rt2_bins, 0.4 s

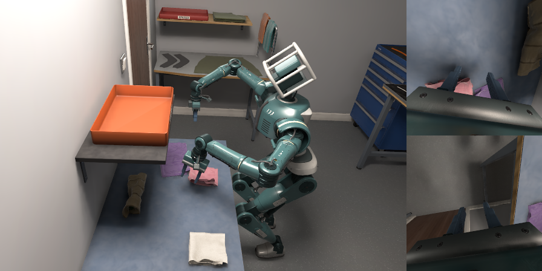R 488 -272 70, 0 8 -100, -7 99 8, 41. L 514 315 98, 26 1 -96, 91 -34 24, 58. Base. Camera 528 1342 1028, -5 -83 -56, -100 2 6

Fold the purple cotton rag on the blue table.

0 128 128 128 128 128 128 160 128 128 128 128 128 128 120 131 133 128
